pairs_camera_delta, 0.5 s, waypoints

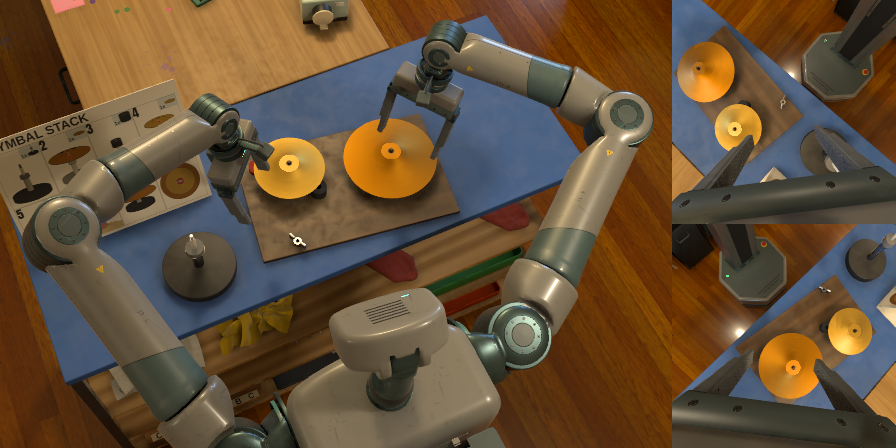R 149 -175 1795, -18 57 80, -87 -47 14, 111. L -163 -63 1730, 18 45 87, -27 88 -40, 111. Base. Camera 1719, 2 -46 -89

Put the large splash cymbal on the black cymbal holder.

R: position x=+89 y=-40 z=+132 rotation rx=-9.0 ry=+14.1 rz=+34.3 | L: position x=+158 y=-69 z=+149 rotation rx=-2.0 ry=-8.6 rz=-35.1 | base forward=+0 left=+0 turn_left=+0.0
